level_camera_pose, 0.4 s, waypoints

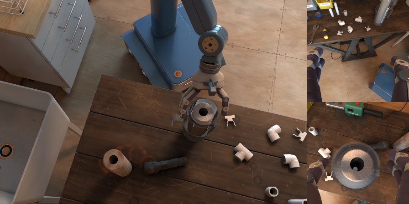R 129 904 264, -5 77 -63, -100 -9 -3, 114, tips 0 -66 145, 12 65 146, -12 65 147. L 530 778 627, -30 72 -62, -89 2 45, 126, tips 0 75 145, 12 -74 147, -12 -74 147. Camera 2066, -3 95 31, 100 3 0
R532726316495577437400491497114t500500500i500500500m500500500 L633695407470572438411502545126t500500500i500500500m500500500

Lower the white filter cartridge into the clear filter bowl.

R533704321495577437400491497114m500501500 L632694407471572438411503545126
